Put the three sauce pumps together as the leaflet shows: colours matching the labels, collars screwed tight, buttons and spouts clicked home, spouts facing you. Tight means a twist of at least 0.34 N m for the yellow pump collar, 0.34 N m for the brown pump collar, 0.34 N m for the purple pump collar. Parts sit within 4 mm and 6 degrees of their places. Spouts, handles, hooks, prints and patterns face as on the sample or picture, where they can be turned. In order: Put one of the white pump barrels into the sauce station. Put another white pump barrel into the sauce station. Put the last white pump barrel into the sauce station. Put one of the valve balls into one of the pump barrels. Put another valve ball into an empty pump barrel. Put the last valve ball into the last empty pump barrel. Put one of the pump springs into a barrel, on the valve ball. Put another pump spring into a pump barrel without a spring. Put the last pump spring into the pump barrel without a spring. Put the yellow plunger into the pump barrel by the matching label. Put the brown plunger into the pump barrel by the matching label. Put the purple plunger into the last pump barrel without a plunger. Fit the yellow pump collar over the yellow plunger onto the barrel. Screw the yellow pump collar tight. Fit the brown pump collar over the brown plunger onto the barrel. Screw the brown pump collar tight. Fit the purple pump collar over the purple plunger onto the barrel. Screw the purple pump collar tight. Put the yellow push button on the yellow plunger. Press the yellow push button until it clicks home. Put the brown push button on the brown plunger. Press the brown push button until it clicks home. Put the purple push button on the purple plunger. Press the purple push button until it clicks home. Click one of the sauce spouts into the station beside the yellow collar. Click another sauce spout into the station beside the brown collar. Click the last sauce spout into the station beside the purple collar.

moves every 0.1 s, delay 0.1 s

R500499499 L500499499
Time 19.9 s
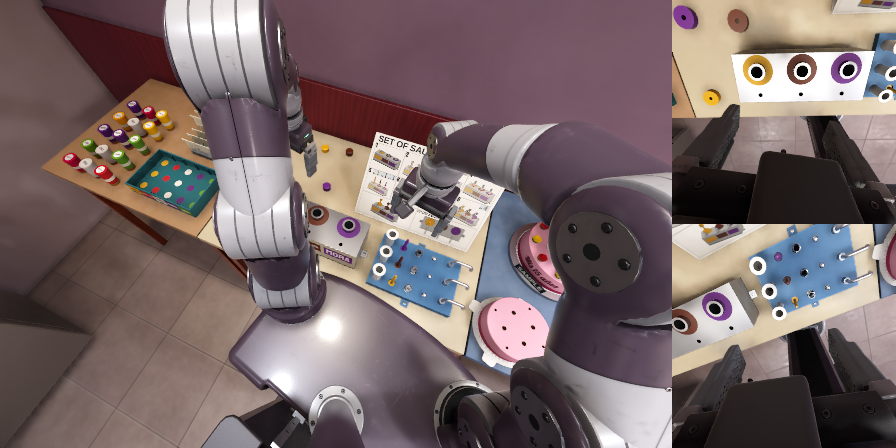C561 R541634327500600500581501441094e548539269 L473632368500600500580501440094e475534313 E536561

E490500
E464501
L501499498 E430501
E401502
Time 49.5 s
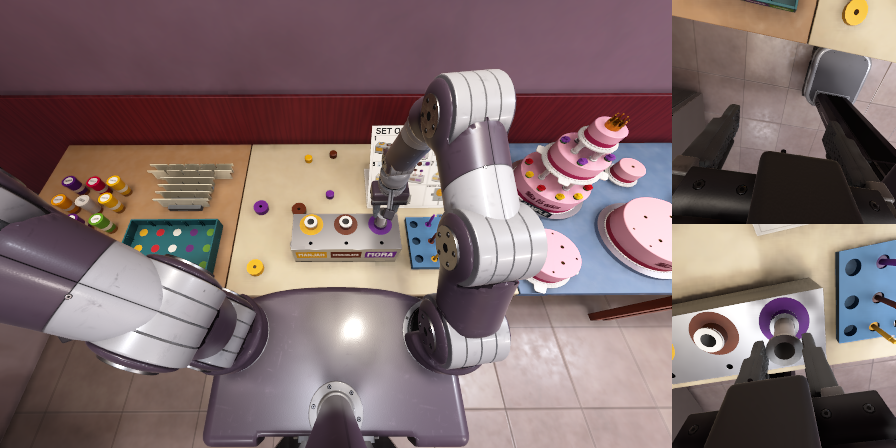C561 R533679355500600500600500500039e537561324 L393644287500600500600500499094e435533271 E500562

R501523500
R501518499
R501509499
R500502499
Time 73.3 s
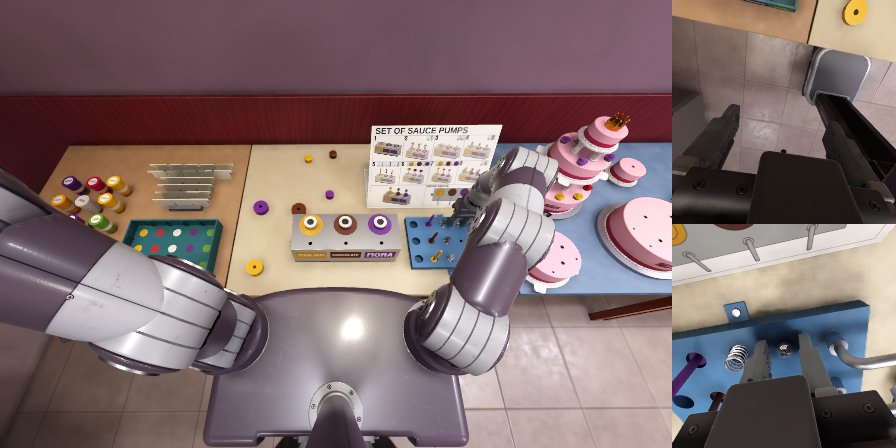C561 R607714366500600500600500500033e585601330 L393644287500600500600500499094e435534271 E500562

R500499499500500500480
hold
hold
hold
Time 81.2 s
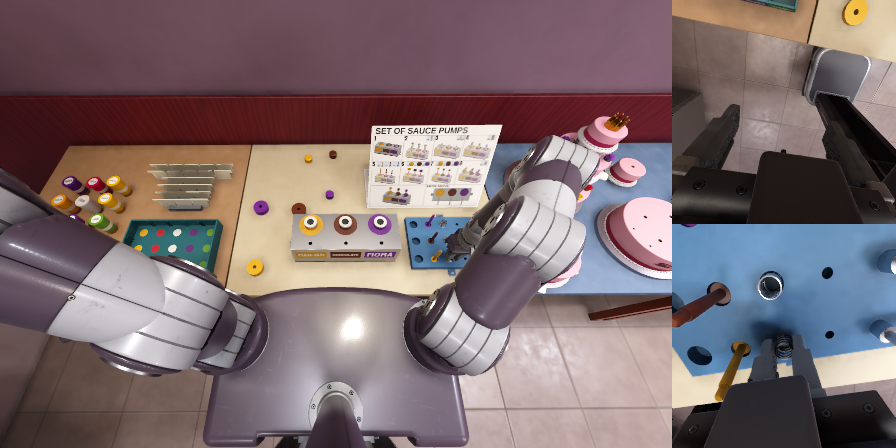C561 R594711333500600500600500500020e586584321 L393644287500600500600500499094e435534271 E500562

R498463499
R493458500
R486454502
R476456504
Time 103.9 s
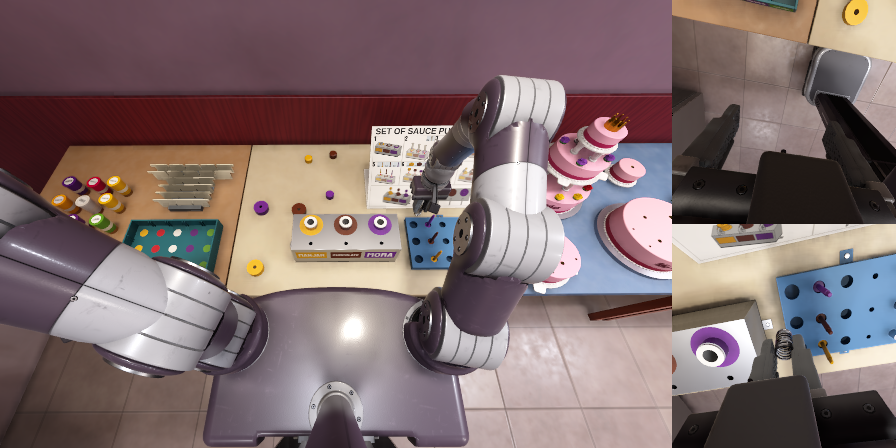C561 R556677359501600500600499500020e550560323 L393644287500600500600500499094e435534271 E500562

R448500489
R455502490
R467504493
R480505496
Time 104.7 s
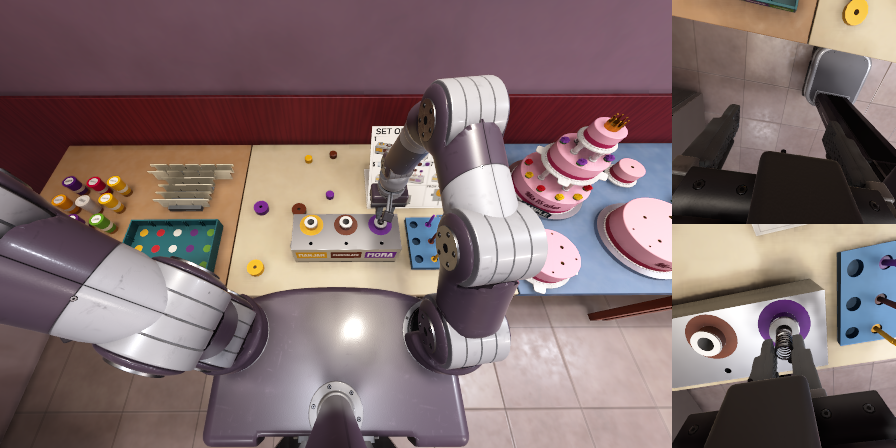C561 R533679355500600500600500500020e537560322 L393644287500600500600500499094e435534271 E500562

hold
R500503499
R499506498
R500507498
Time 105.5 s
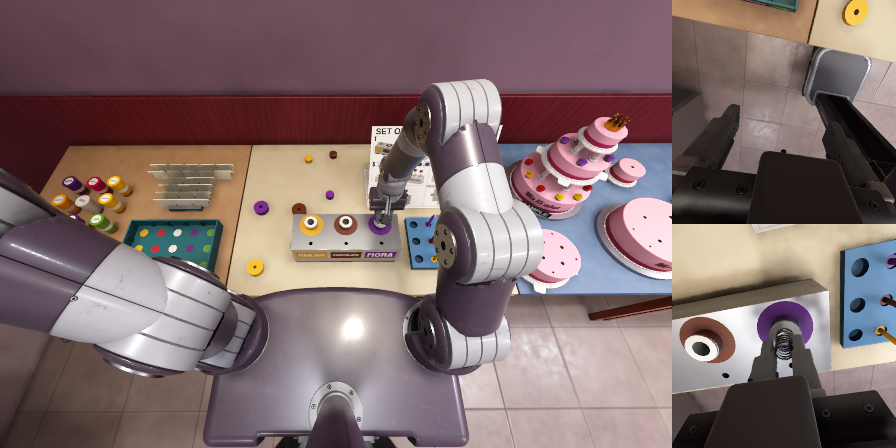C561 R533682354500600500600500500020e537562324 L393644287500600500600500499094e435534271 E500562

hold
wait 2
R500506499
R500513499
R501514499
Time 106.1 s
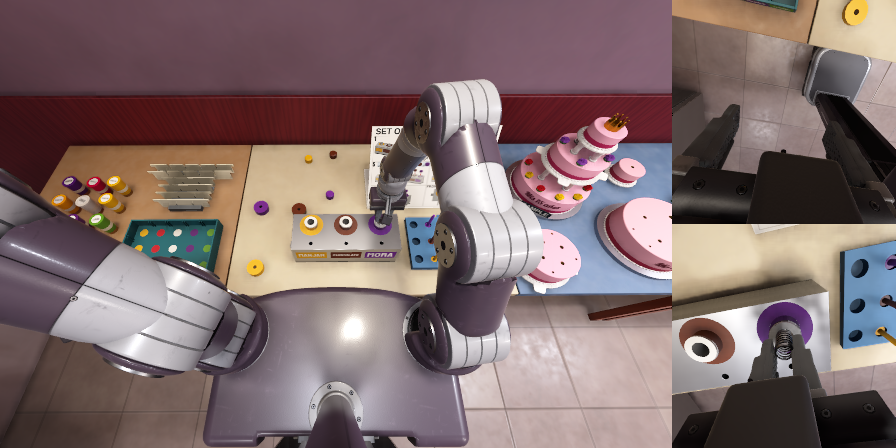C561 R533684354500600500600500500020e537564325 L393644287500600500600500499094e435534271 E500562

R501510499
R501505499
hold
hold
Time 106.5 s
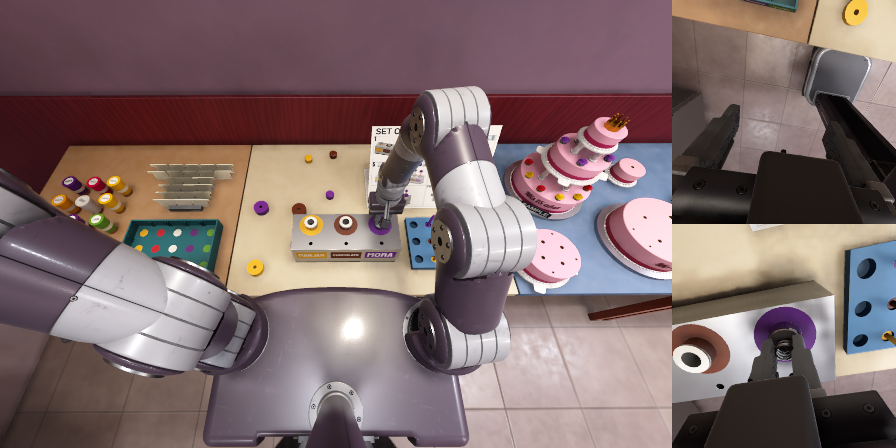C561 R533688354500600500600500500020e537567326 L393644287500600500600500499094e435534271 E500562

hold
hold
R500499499500500500510
R500499499500500500508
hold
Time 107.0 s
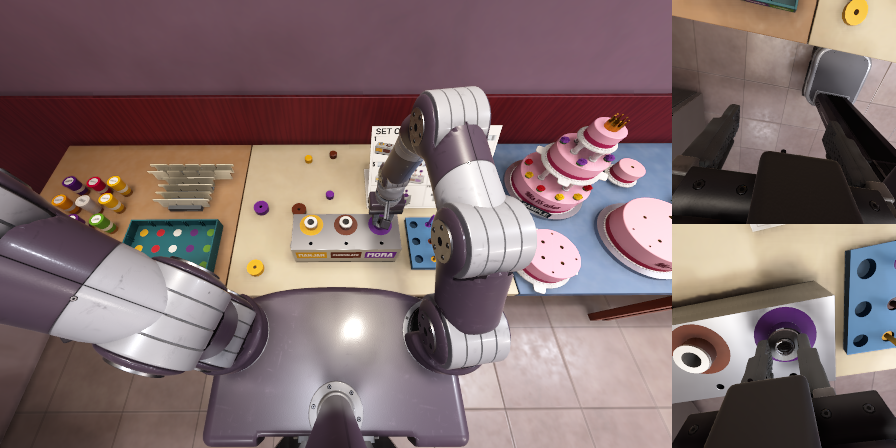C561 R533688354500600500600500500028e537567326 L393644287500600500600500499094e435534271 E500562

hold
R504495498
R509486496
R521484490
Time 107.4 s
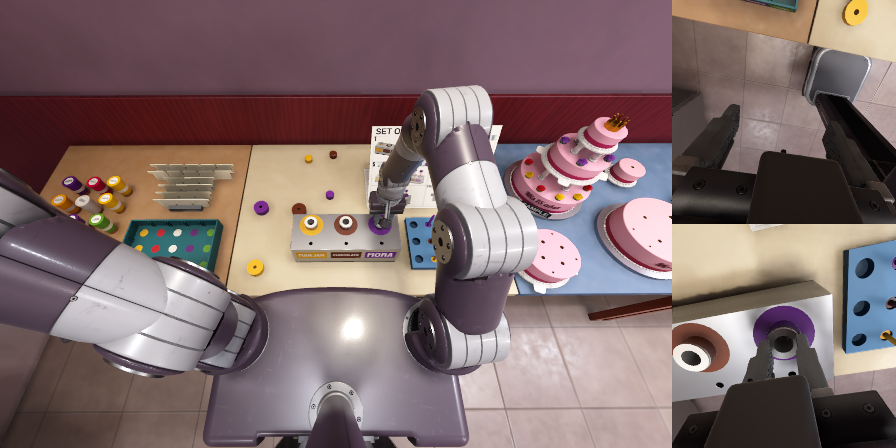C561 R534685354500600500600500500028e538564325 L393644287500600500600500499094e436534271 E500562

R536491483e524487495 Le500501500
R546500479
R550506477
R551510477500500500500
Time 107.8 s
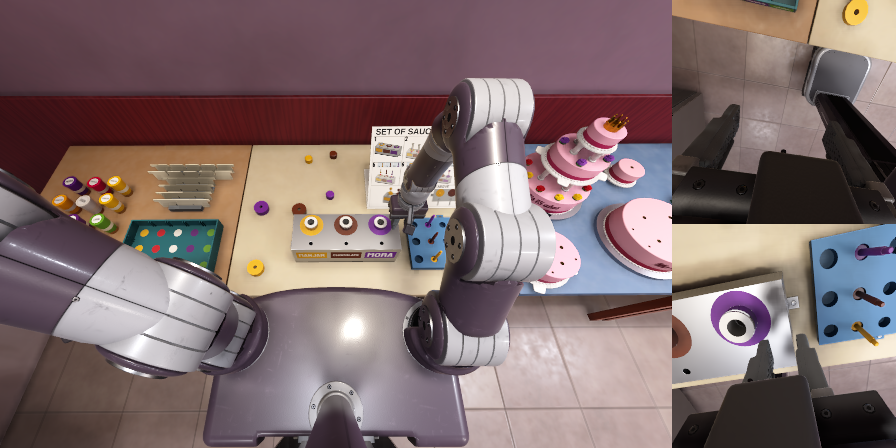C561 R551684346500600500600500500028e550561323 L393644287500600500600500499094e435535271 E500562

R550512477
R549513477
R549515478
R542515481
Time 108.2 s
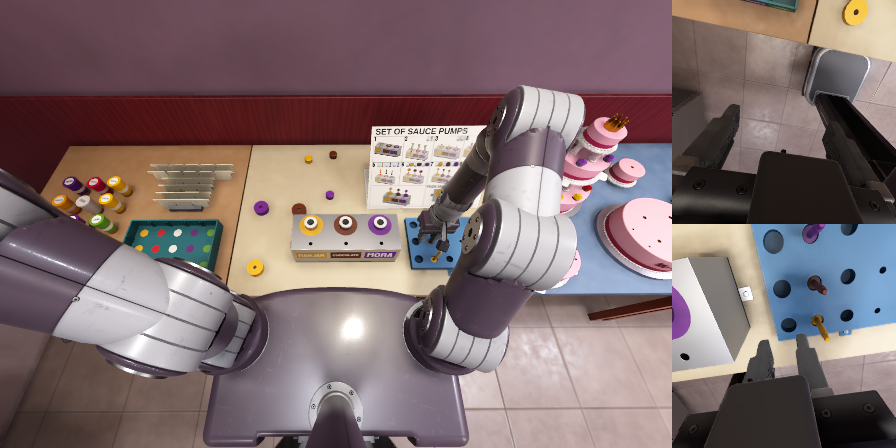C561 R572690337499600500600501500028e566565321 L393644287500600500600500499094e435535271 E500562

R531515486
R519511491
R508505496
hold
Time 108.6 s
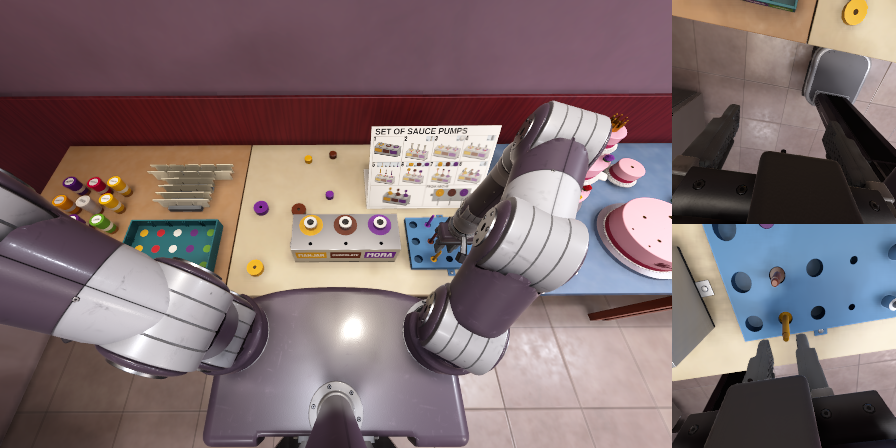C561 R580695333500600500600500500028e574569320 L393644287500600500600500499094e435535271 E500562

hold
hold
R501510500 Le505504498
R501521500
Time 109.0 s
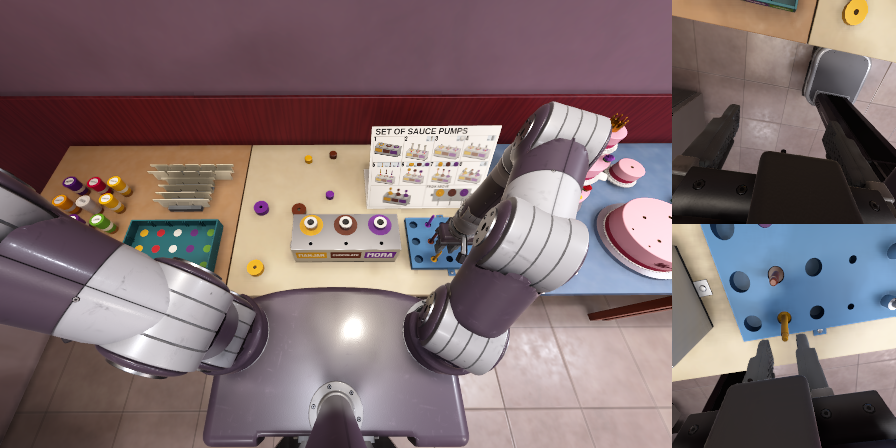C561 R581696333500600500600500500028e574570320 L393644287500600500600500499094e436534271 E500562

R501526500
R500524500
R500520499
R500514499
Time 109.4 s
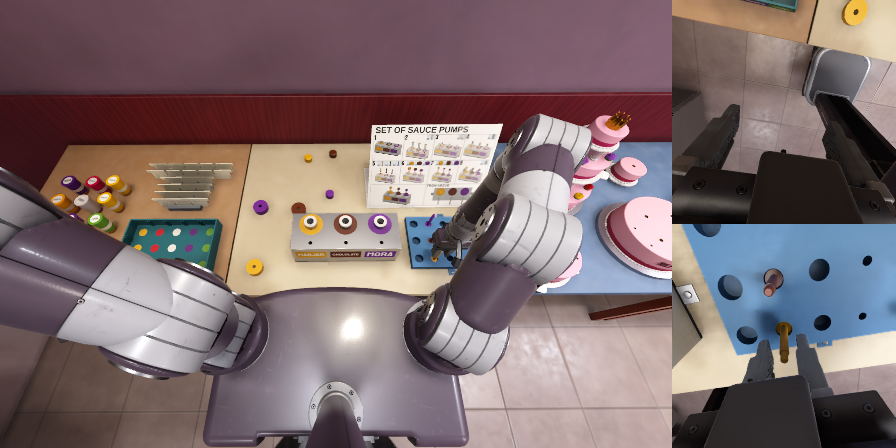C561 R581705333500600500600500500028e576579323 L393643287500600500600500499094e436534271 E500562

R500507499
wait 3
R500499499500500500480
hold
hold
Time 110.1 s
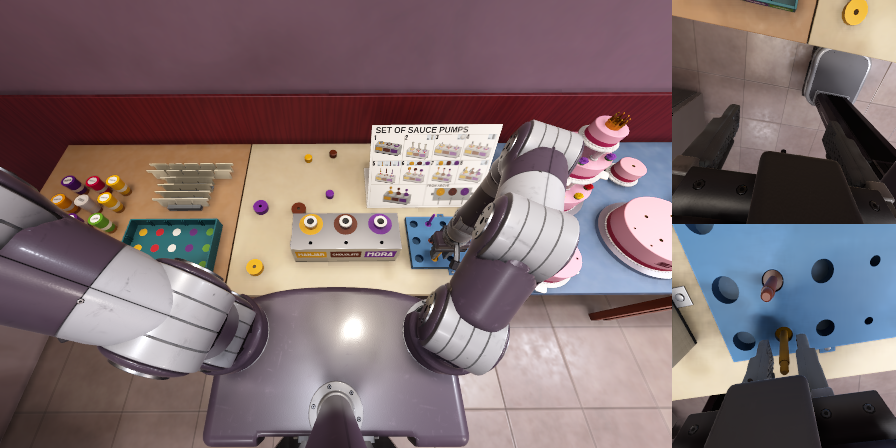C561 R581707333500600500600500500028e577581324 L393643287500600500600500499094e436534271 E500562

hold
hold
hold
R500494500
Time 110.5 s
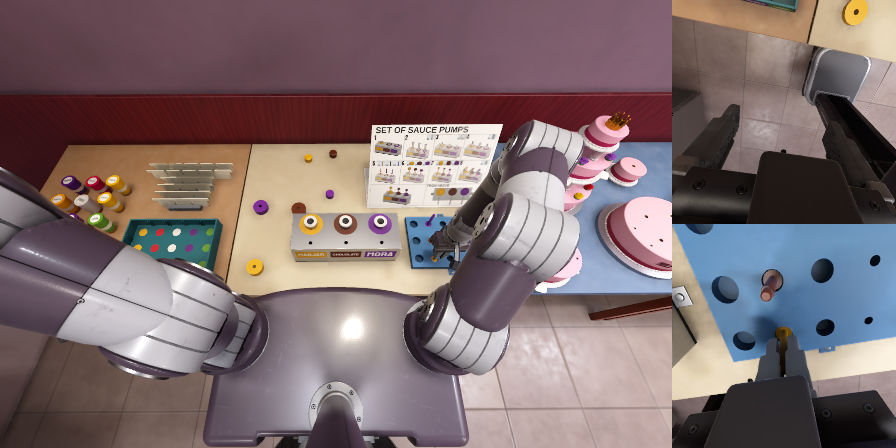C561 R581707333500600500600500500009e577580324 L393643287500600500600500499094e436534271 E500562

R500483500500500500497e494486489 Le500499500
R500472500
R498464499
R494458500
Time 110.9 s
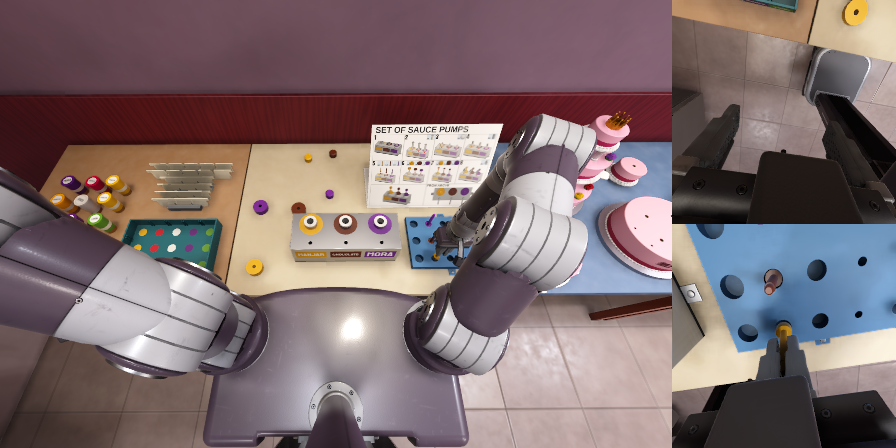C561 R581697333500600500600500500009e573571319 L393643287500600500600500499094e436534271 E500562

R487455501500500500500
R477456503
R467462506
R458470507
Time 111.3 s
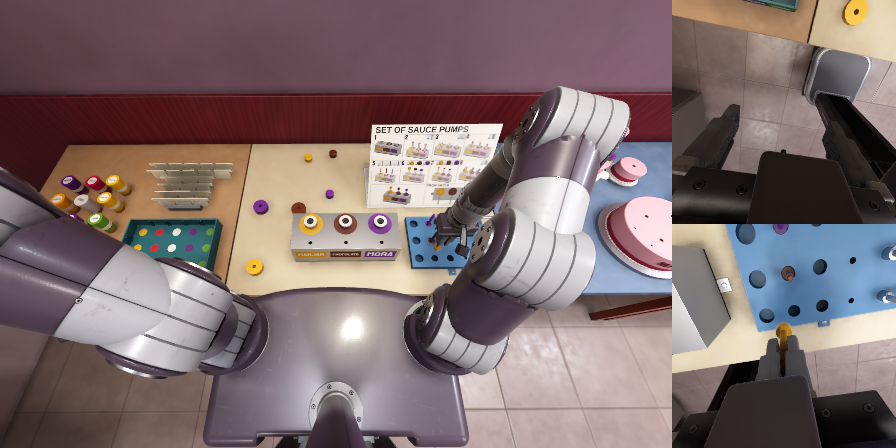C561 R572679335501600501600499500009e563556312 L393643287500600500600500499094e436534271 E500562

R453479509
R450487509
R449493510
R449496510
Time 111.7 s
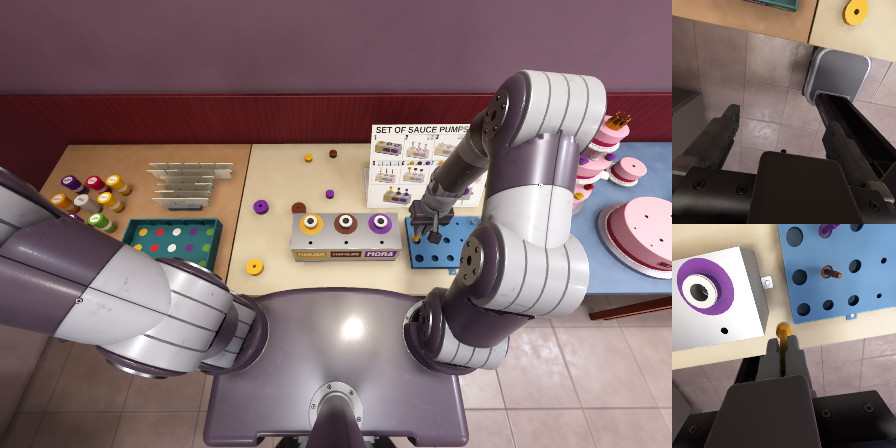C561 R552672339501600501600499500009e549551311 L393643287500600500600500499094e437534271 E500562

R448498510
R447498510500500501500
R447499509
R448499510
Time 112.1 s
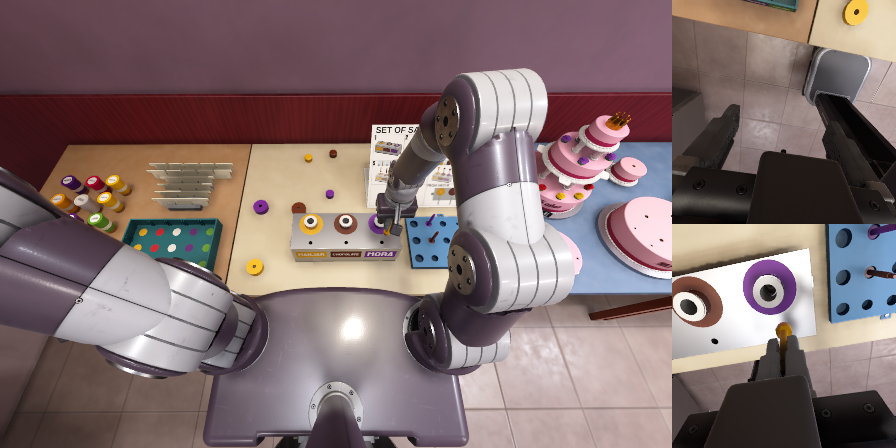C561 R530672343501600500600499500009e536552312 L393643287500600500600500499094e437534271 E500562

R448499510
R448498510500500501500
R448498510
R448499509
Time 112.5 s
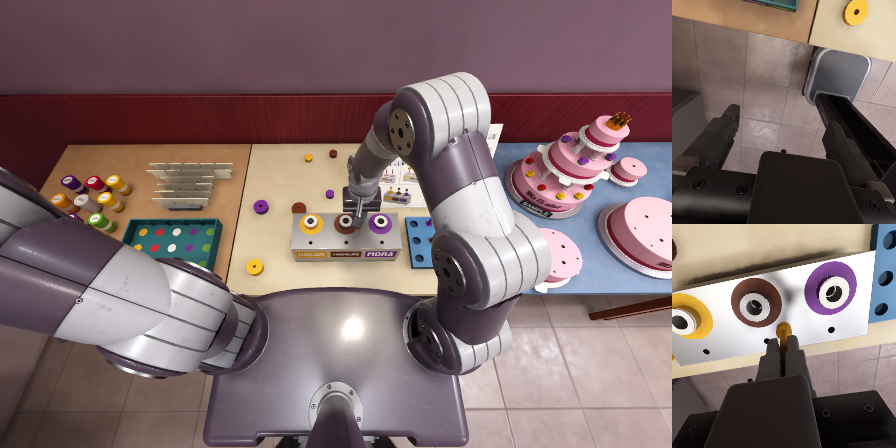C561 R509671348501600500600499500009e523555313 L393643287500600500600500499094e437534271 E500562

R447500509
R448501510
R448502510
R456504508
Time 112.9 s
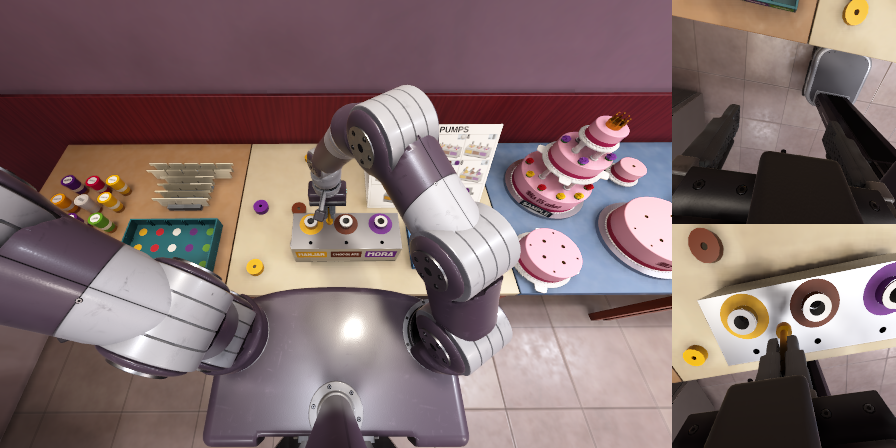C561 R487671352501600500600499500009e512561315 L394643287500600500600500499094e437534271 E500562

R468506505
R481505503
R492503501
hold
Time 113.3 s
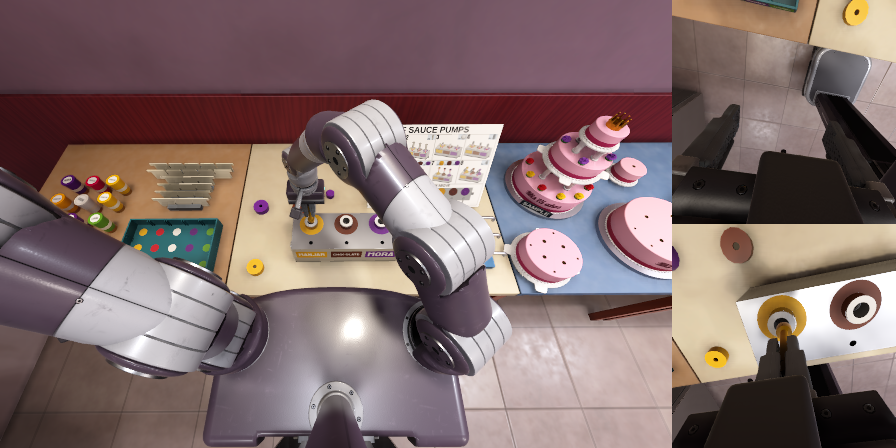C561 R477673354501600500600499500009e507566316 L394643287500600500600500499094e437534271 E500562

hold
hold
hold
R500503500
R500507500
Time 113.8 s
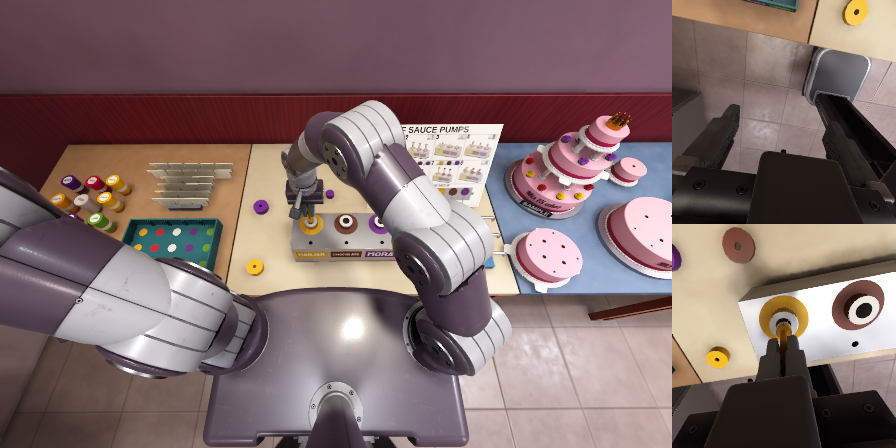C561 R477674354500600500600500500009e506566316 L394643287500600500600500499094e437534271 E500562

R501510500
R501512500
R501516499
R501519499
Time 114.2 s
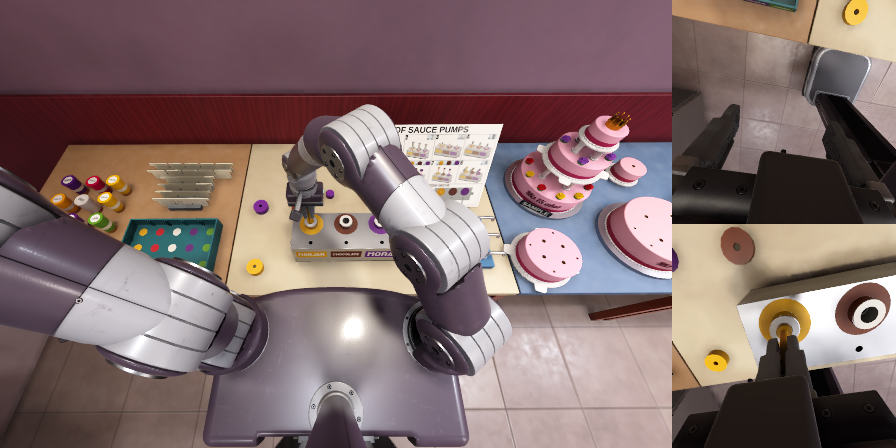C561 R477678355500600500600500500009e505569318 L393643287500600500600500499094e437534271 E500562

R501514499
hold
hold
hold
R501504499500500500512
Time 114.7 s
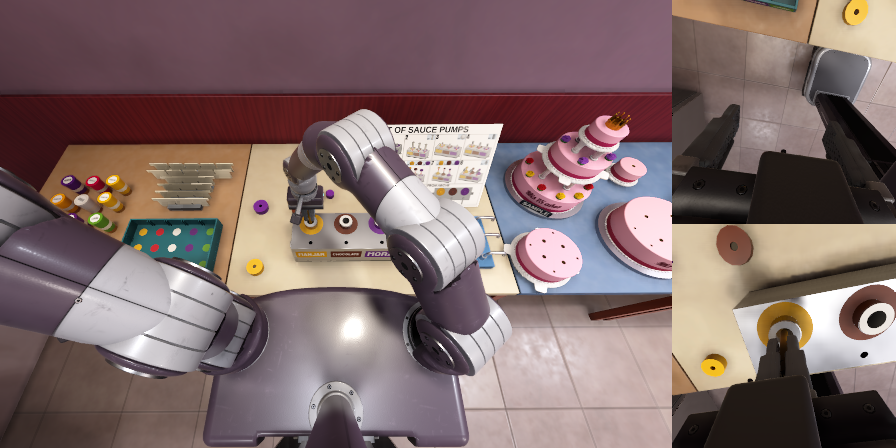C561 R477681355500600500600500500009e504571319 L393643287500600500600500499094e437534271 E500562

hold
hold
hold
R502492499
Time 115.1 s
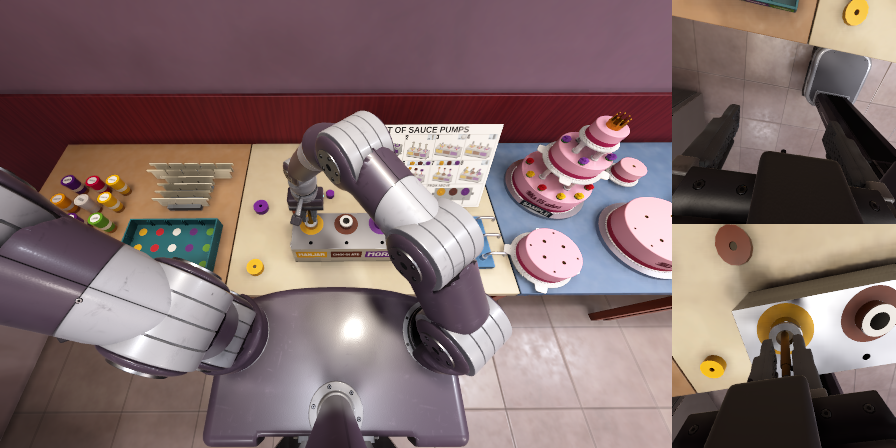C561 R477682354501600500600499500021e505571318 L394643287500600500600500499094e437534271 E500562

R502481499
R503471499500500500505
R507463499
R519465498
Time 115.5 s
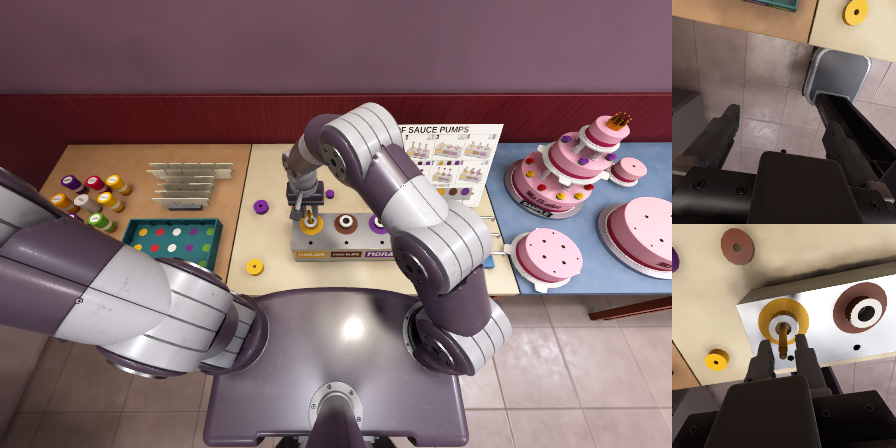C561 R478671354500600500600500500026e508564315 L394643287500600500600500499094e437534271 E500562

R535474498
R548486498
R554497497
R554507497
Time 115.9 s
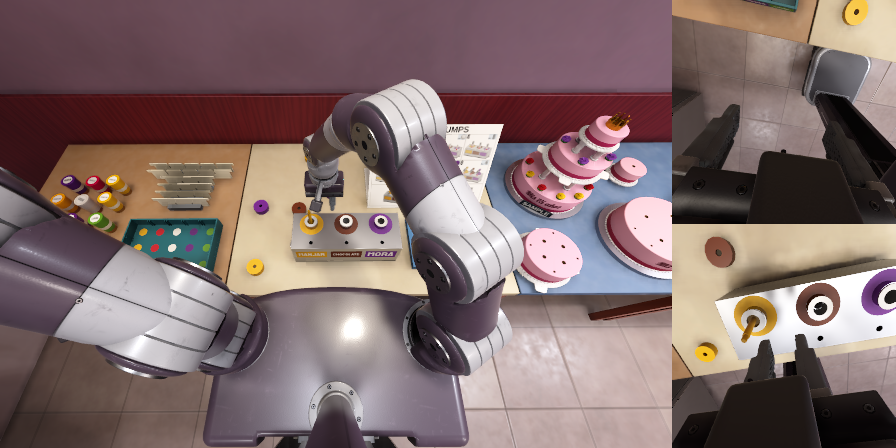C561 R496665354500600500600500500026e518555313 L394643287500600500600500499094e437534271 E500562

R554512497
R553514497
R553515497
R554516497
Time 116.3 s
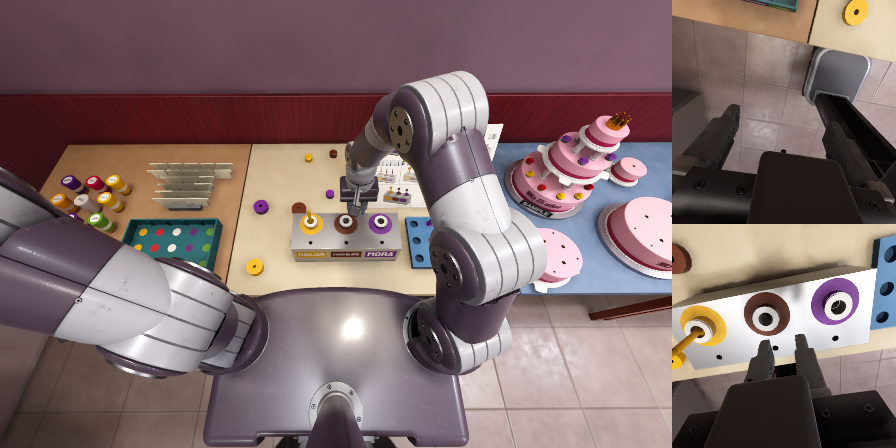C561 R517670352500600500600500500026e529555315 L393643287500600500600500499094e437534271 E500562

R554516497
R554517497
R554516497
R554516497
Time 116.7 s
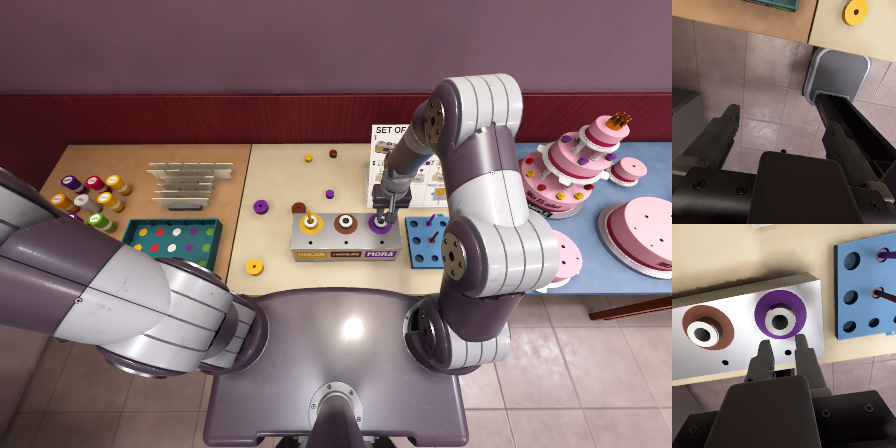C561 R539677351500600500600500500026e541558319 L393643287500600500600500499094e437534271 E500562

R553516497
R553517497500500500500
R553517497
R553518497
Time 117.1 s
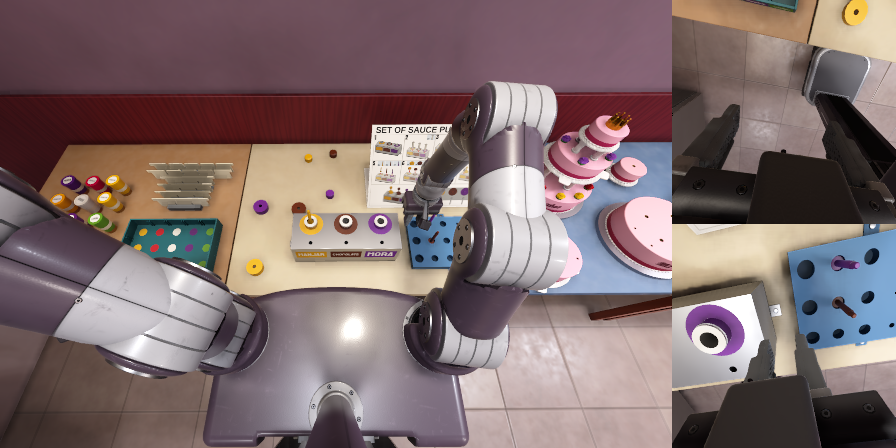C561 R561684350499600500600501500026e556563322 L393643287500600500600500499094e436534271 E500562

R552519497
R545518497
R532516498
R519512498
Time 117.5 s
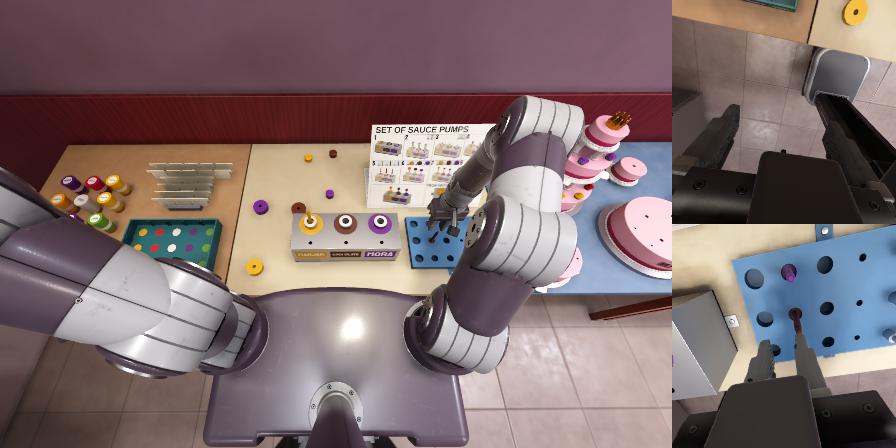C561 R579691350499600500600501500026e568570323 L393643287500600500600500499094e436534271 E500562

R508506499
hold
R500499499
hold
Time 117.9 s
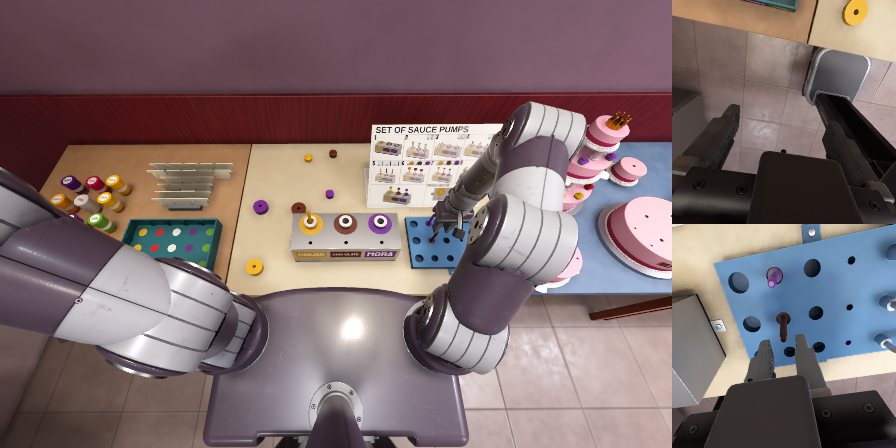C561 R581693349500600500600500500026e570572323 L393643287500600500600500499094e436534271 E500562

hold
R500510499
R500521500
R500527500
R500525500
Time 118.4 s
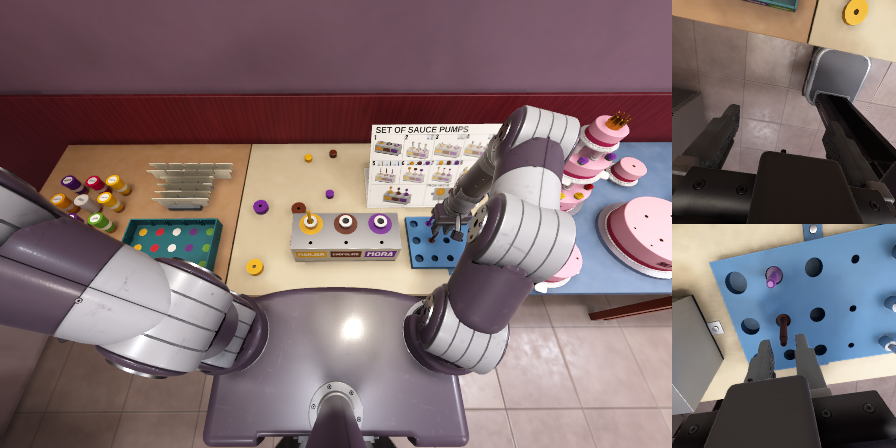C561 R581699350500600500600500500026e571578326 L393643287500600500600500499094e436534271 E500562

R500520499
R500513499
R500507499
hold
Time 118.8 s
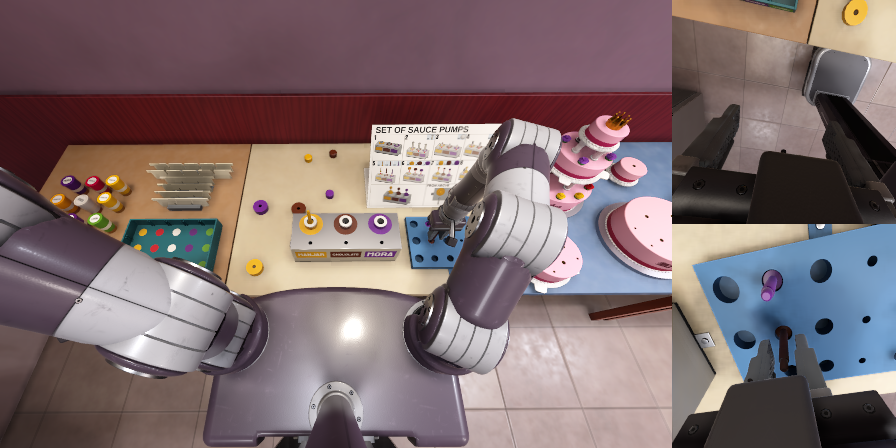C561 R581707349500600500600500500026e572584328 L393643287500600500600500499094e436534271 E500562

hold
hold
R499499499500500500482
hold
R500499499
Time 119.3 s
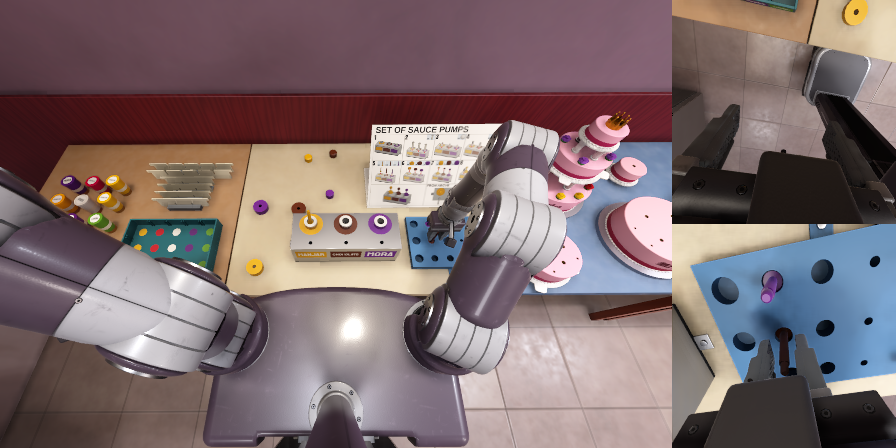C561 R581707349500600500600500500026e572584328 L393643287500600500600500499094e436534271 E500562

hold
hold
hold
hold
hold
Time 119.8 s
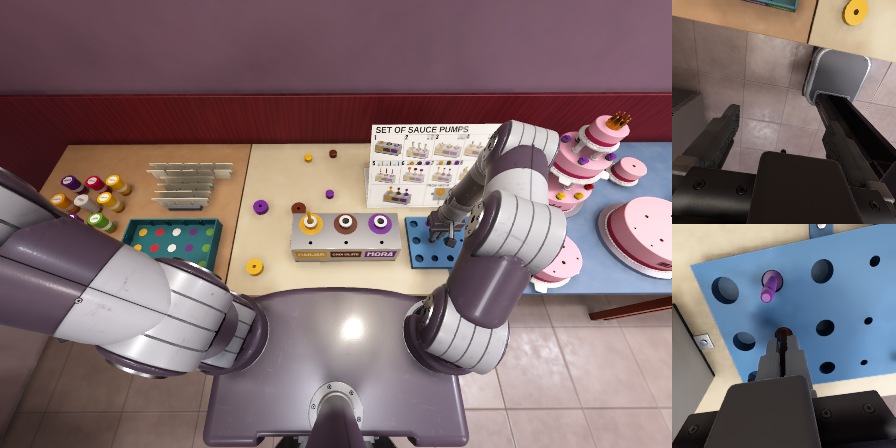C561 R581707349500600500600500500009e572584328 L393643287500600500600500499094e436534271 E500562

R500493499500500500497
R500482499
R499471499
R498463499
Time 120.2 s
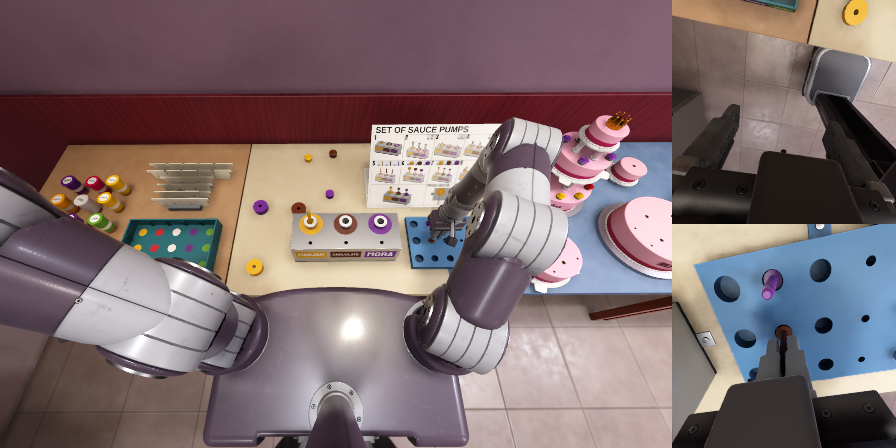C561 R581702349500600500600500500009e571578326 L393643287500600500600500499094e436534271 E500562

R493457500
R485452501
R474455500500500500500
R464462501
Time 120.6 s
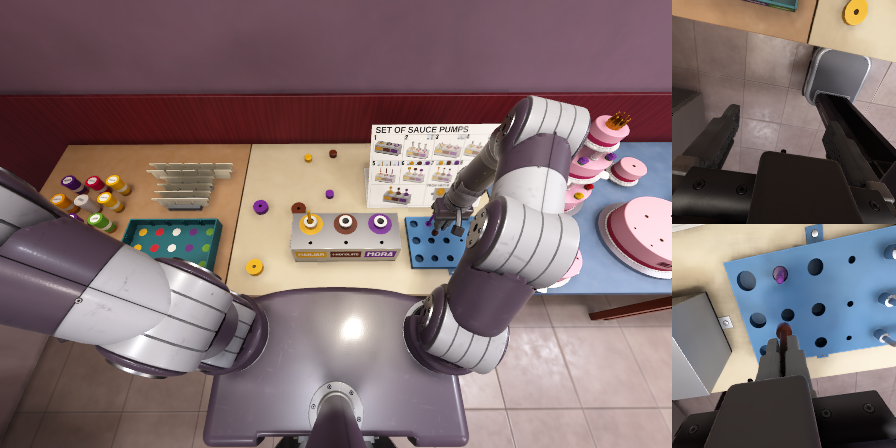C561 R576684350501600501600499500009e564562319 L393643287500600500600500499094e436534271 E500562

R455471502
R450479503
R448487502
R446492503
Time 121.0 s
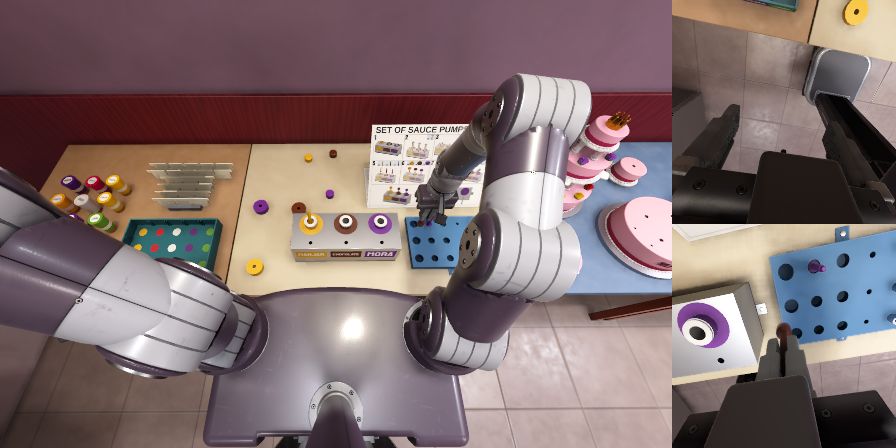C561 R558673351501600501600499500009e551555316 L393643287500600500600500499094e437534271 E500562

R445496503
R445498502
R445498502
R445498503
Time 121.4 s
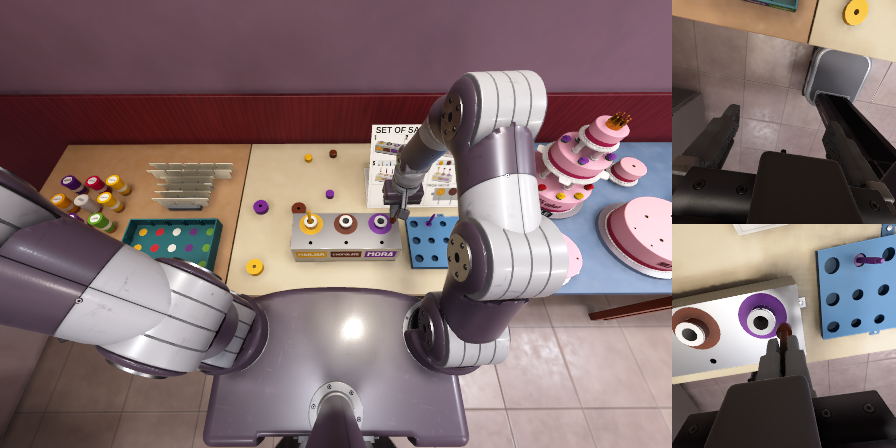C561 R535671352501600500600499500009e537555316 L393643287500600500600500499094e437534271 E500562

R445499503
R446501503
R454503502500500501500
R466506501
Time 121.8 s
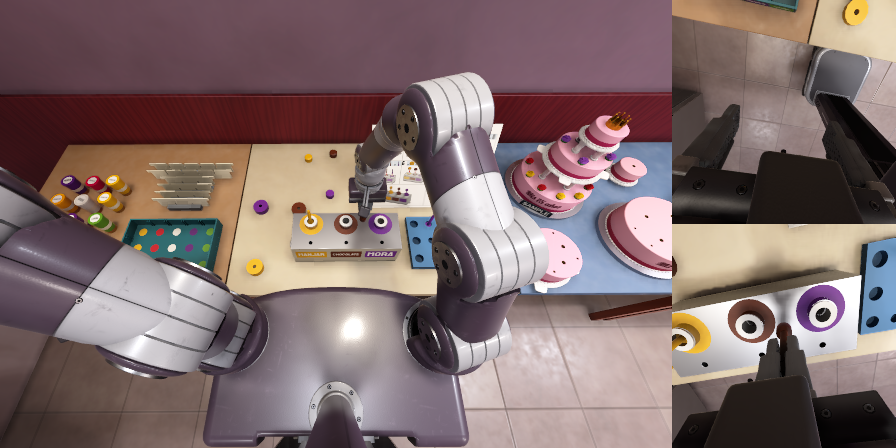C561 R513671354501600500600499500009e525557317 L393643287500600500600500499094e437534271 E500562

R479506501
R491503500
hold
hold
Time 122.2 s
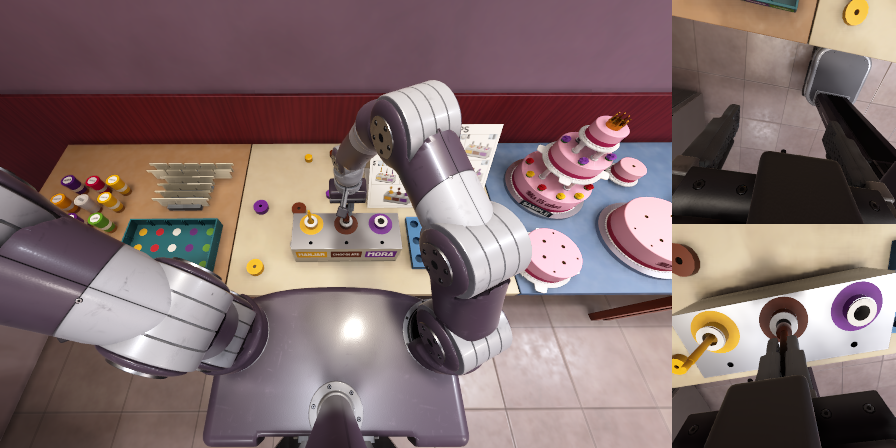C561 R505673354501600500600499500009e522559317 L394643287500600500600500499094e437534271 E500562

hold
hold
hold
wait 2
R501503500
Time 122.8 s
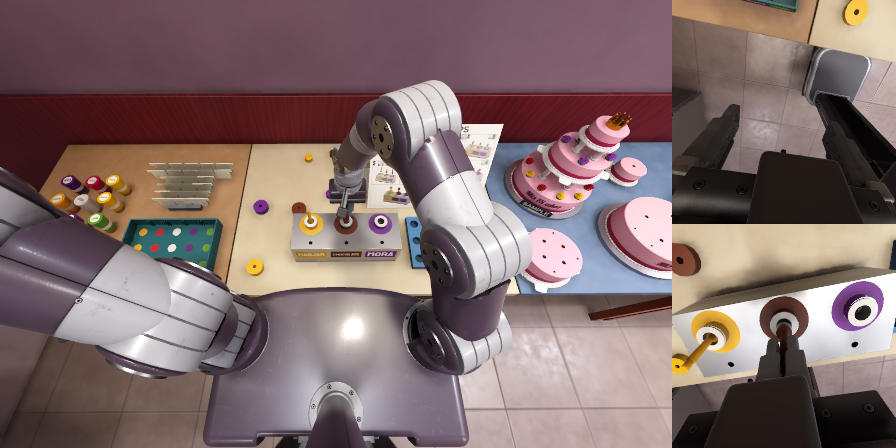C561 R505673354500600500600500500009e522559317 L393643287500600500600500499094e437534271 E500562

R501507500
R501510500
R501512500
R501515499
